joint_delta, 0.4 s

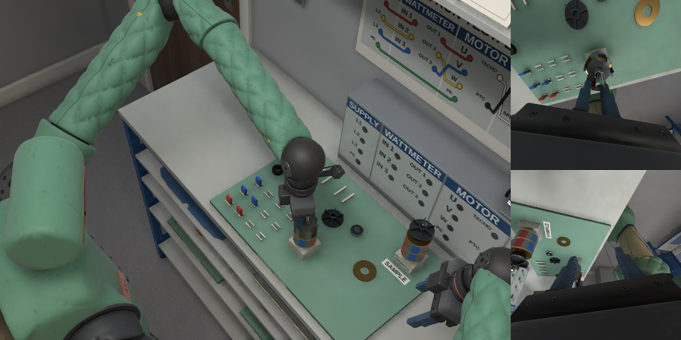R joints -36 112 47 107 136 -94 88, 618 -424 211, -27 37 -89, -81 -59 0, 68. L joints 121 20 -103 117 -65 76 -114, 561 -102 147, 0 1 -100, -42 -91 -1, 18. Torso joints 513. Camera 94 -678 1246, 33 53 -78, 85 -53 0

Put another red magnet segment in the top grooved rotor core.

R501500500500500499500500 L496498495502493494503498 T499
